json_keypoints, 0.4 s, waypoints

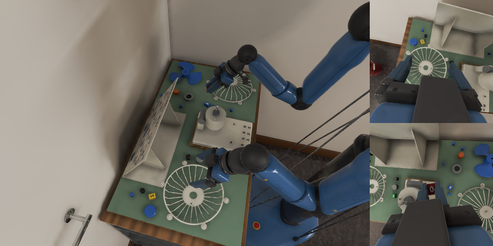R 522 -188 1058, 54 14 -83, 26 -97 1, 20. L 482 222 1088, 64 1 -77, 1 -100 0, 94. Base. Camera 449 524 1806, 15 -55 -82, -97 -26 0
{"right": {"points": [456.5, -204.5, 1157.3, 516.4, -168.9, 1057.6, 526.7, -207.6, 1058.0]}, "left": {"points": [404.7, 221.0, 1180.2, 482.7, 164.8, 1088.5, 481.1, 278.8, 1088.2]}, "base": [0.0, 0.0, 0.000]}

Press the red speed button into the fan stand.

{"right": {"points": [339.0, -130.3, 1116.8, 405.3, -112.7, 1017.8, 407.4, -132.9, 1017.7]}, "left": {"points": [404.7, 220.9, 1180.3, 482.8, 164.7, 1088.6, 481.2, 278.7, 1088.3]}, "base": [0.1, 0.1, 0.000]}
